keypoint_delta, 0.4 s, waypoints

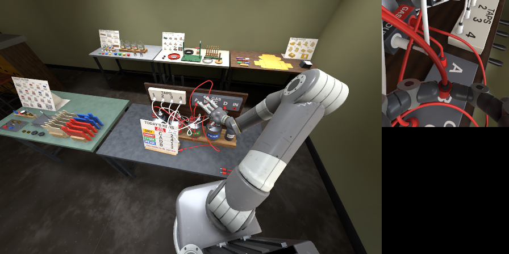R 107 631 674, -57 29 77, -35 -93 9, 10, tips 0 -19 158, 30 95 176, 0 15 160, -30 95 177. Base. Camera 1728, 0 77 64, 100 0 0

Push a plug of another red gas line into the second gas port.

R505547542477467496487486491t500515491i500501500m500478487r500500500 B500500500
